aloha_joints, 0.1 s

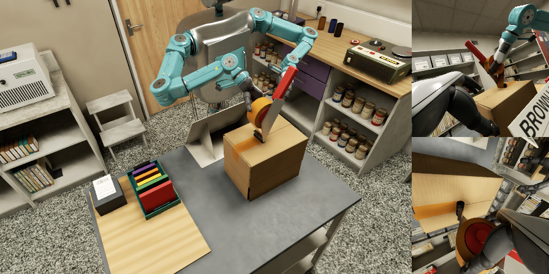R joints 77 50 -63 120 41 -76 -55, 560 -224 364, 87 -42 -26, 20 78 -59, 96, tips 15 -10 123, 20 108 121, 2 108 126. L joints 66 46 -82 121 4 -23 91, 460 -1 275, 23 -69 -68, -71 36 -60, 84, tips 15 3 124, 21 -96 125, 4 -96 125. Torso joints 414. Base. Camera 1078 -793 972, -62 38 -69, 58 81 -7
[1.151, 0.808, -1.426, 2.103, 0.067, -0.405, 1.588, 0.88, 0.015, 0.003, 0.124, 0.021, -0.096, 0.125, 0.004, -0.096, 0.125, 1.344, 0.865, -1.106, 2.095, 0.722, -1.321, -0.968, 1.00, 0.015, -0.010, 0.123, 0.020, 0.108, 0.121, 0.002, 0.108, 0.126, 0.414, 0.000, 0.000, 0.000]

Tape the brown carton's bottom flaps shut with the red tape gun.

[0.893, 0.754, -1.243, 1.999, -0.257, -0.184, 1.520, 0.87, 0.015, 0.003, 0.124, 0.021, -0.096, 0.125, 0.004, -0.096, 0.125, 1.333, 0.866, -1.111, 2.092, 0.721, -1.311, -0.964, 0.92, 0.019, 0.020, 0.125, 0.019, 0.089, 0.125, 0.005, 0.082, 0.127, 0.413, 0.000, 0.000, 0.000]
